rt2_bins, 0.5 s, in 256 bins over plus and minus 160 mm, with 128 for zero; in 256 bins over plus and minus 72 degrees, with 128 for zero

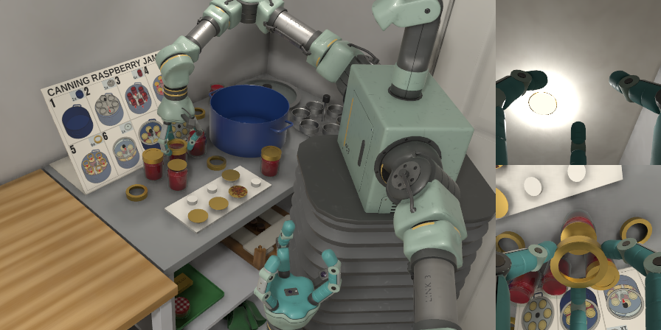R 498 -257 142, 0 0 -100, 100 -7 0, 52, tips 0 -33 146, 30 17 146, -30 17 146. L 301 391 394, 0 0 100, 12 -99 0, 72, tips 0 44 146, 38 -22 147, -38 -22 147. Base. Camera 441 919 926, -9 -81 -58, -100 8 6

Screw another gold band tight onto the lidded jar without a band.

0 128 128 94 128 128 128 188 128 128 128 128 128 128 128 128 128 128 128 128 128 128 128 125 128 128 128 128 128 128 128 128 128 128 128 128
